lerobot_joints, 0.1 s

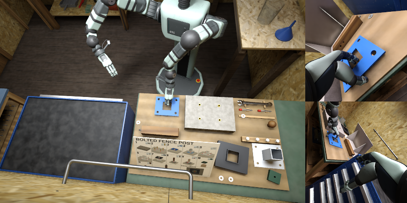R joints 141 24 -29 94 -65 -27 -57, 507 -285 213, 14 23 -96, 49 83 27, 81, tips 13 -10 103, 18 89 104, 3 90 105, -11 90 102. L joints 122 -12 31 111 45 16 43, 483 82 33, 0 -1 -100, -94 -34 0, 52, tips 13 -7 105, 20 -72 106, 6 -72 105, -8 -34 55. Torso joints 709. Base. Camera 911 286 1136, -31 -24 -92, -43 90 -9
{"right_j1.pos": 141.0, "right_j2.pos": 23.9, "right_j3.pos": -29.2, "right_j4.pos": 93.8, "right_j5.pos": -65.0, "right_j6.pos": -26.9, "right_j7.pos": -57.2, "right_grip.pos": 100, "right_thumb_x.pos": 12.6, "right_thumb_y.pos": -10.4, "right_thumb_z.pos": 103.3, "right_index_x.pos": 17.7, "right_index_y.pos": 89.0, "right_index_z.pos": 104.3, "right_middle_x.pos": 3.3, "right_middle_y.pos": 89.6, "right_middle_z.pos": 105.3, "right_ring_x.pos": -10.5, "right_ring_y.pos": 89.9, "right_ring_z.pos": 102.2, "left_j1.pos": 122.1, "left_j2.pos": -11.7, "left_j3.pos": 30.8, "left_j4.pos": 111.4, "left_j5.pos": 45.1, "left_j6.pos": 16.5, "left_j7.pos": 43.5, "left_grip.pos": 64, "left_thumb_x.pos": 12.6, "left_thumb_y.pos": -7.4, "left_thumb_z.pos": 104.6, "left_index_x.pos": 20.1, "left_index_y.pos": -71.6, "left_index_z.pos": 105.7, "left_middle_x.pos": 5.7, "left_middle_y.pos": -71.9, "left_middle_z.pos": 105.5, "left_ring_x.pos": -8.2, "left_ring_y.pos": -34.0, "left_ring_z.pos": 55.4, "t1.pos": 709.0, "forward.pos": 0.0, "left.pos": 0.0, "turn_left.pos": 0.0}

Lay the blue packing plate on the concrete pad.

{"right_j1.pos": 141.0, "right_j2.pos": 23.8, "right_j3.pos": -29.2, "right_j4.pos": 93.8, "right_j5.pos": -65.0, "right_j6.pos": -26.9, "right_j7.pos": -57.2, "right_grip.pos": 100, "right_thumb_x.pos": 12.5, "right_thumb_y.pos": -10.3, "right_thumb_z.pos": 103.3, "right_index_x.pos": 17.8, "right_index_y.pos": 89.0, "right_index_z.pos": 104.3, "right_middle_x.pos": 3.3, "right_middle_y.pos": 89.6, "right_middle_z.pos": 105.3, "right_ring_x.pos": -10.6, "right_ring_y.pos": 89.9, "right_ring_z.pos": 102.2, "left_j1.pos": 122.1, "left_j2.pos": -11.7, "left_j3.pos": 30.8, "left_j4.pos": 111.4, "left_j5.pos": 45.0, "left_j6.pos": 16.6, "left_j7.pos": 43.5, "left_grip.pos": 63, "left_thumb_x.pos": 12.7, "left_thumb_y.pos": -8.3, "left_thumb_z.pos": 104.6, "left_index_x.pos": 20.1, "left_index_y.pos": -71.8, "left_index_z.pos": 105.7, "left_middle_x.pos": 5.7, "left_middle_y.pos": -71.0, "left_middle_z.pos": 105.5, "left_ring_x.pos": -8.2, "left_ring_y.pos": -34.0, "left_ring_z.pos": 55.5, "t1.pos": 709.0, "forward.pos": 0.0, "left.pos": -0.1, "turn_left.pos": 0.0}
